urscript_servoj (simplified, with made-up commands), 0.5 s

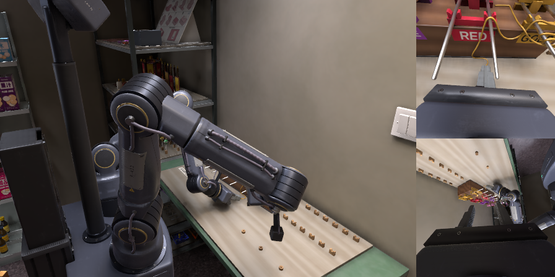R joints 31 1 -11 108 37 76 -120, 369 -318 1081, 37 70 -62, -89 46 -1, 50. L joints -12 65 11 114 -145 63 -33, 534 34 827, 83 1 -56, 1 -100 0, 0. Torso joints 517. Base. Camera -75 -825 1522, 45 81 -37, 87 -49 -2
right: servoj([0.5388, 0.0233, -0.1968, 1.8831, 0.6376, 1.3232, -2.0961])
right: rq_move(140)
left: servoj([-0.2151, 1.1396, 0.1912, 1.9980, -2.5282, 1.1069, -0.5815])
left: rq_move(255)
set_torso([0.517])
set_base([0.000, 0.000, 0.0000])

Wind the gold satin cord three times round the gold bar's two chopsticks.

right: servoj([0.5396, 0.0247, -0.1975, 1.8856, 0.6382, 1.3208, -2.1000])
left: servoj([-0.2382, 1.1037, 0.2358, 2.2175, -2.5063, 1.2739, -0.4926])
set_torso([0.519])
set_base([0.000, 0.000, 0.0002])
